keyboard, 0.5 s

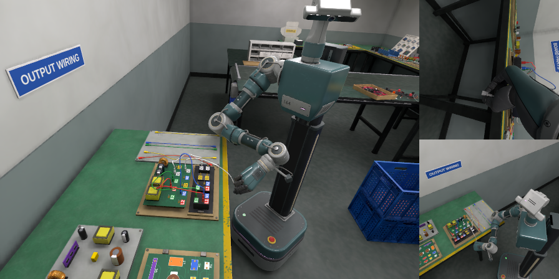R 143 658 654, -57 77 27, -47 -4 -88, 0, tips 15 35 124, 16 56 125, 7 44 68, -10 40 60, -21 39 54. Base. Camera 1425, 3 54 84, 100 -5 0

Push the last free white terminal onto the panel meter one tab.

> a23 r98 s20 k4 q13 l6 thumb 1 1 0 middle 0 1 -4 ring -1 2 -2 little 0 1 -1
